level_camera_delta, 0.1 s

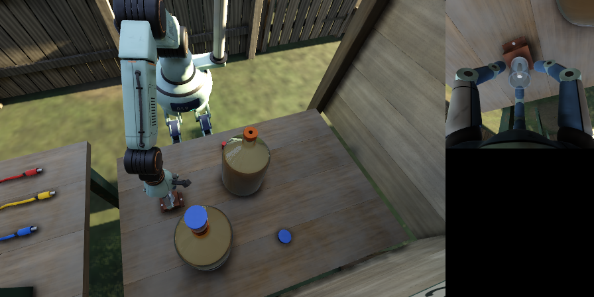R -196 722 251, 1 100 -1, -56 0 -83, 55, tips 0 -35 146, 31 18 146, -31 17 146. Base. Camera 1497, 0 85 52, 100 0 0

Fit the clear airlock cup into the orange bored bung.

R500522500500500500495t500504500i496498500m504498500
